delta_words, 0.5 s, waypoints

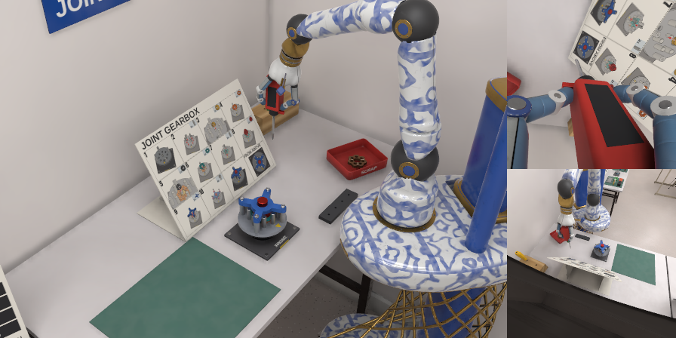R 58 879 1426, -23 95 21, -72 -31 61, 39, tips 0 -29 145, 29 17 146, -16 10 145. Base. Camera 1148, 0 62 78, 100 0 0

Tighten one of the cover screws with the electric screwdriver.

R left 71 down 2 near 187 tipnear 1 cw 5 tipright 1 close 15t500530485i463473475m532479474 B500500500
